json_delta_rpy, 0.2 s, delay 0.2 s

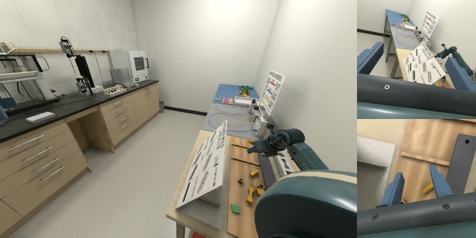R 332 -603 154, 49 -21 -84, -40 -91 -1, 46. L 412 139 518, 34 -94 -7, -93 -35 13, 110. Base. Camera 110 -42 598, 78 -40 -49, -46 -89 0

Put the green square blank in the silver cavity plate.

{"right": {"position": {"x": -14.5, "y": 30.4, "z": -5.6}, "rotation": {"roll": 0.0, "pitch": 1.0, "yaw": 12.2}}}
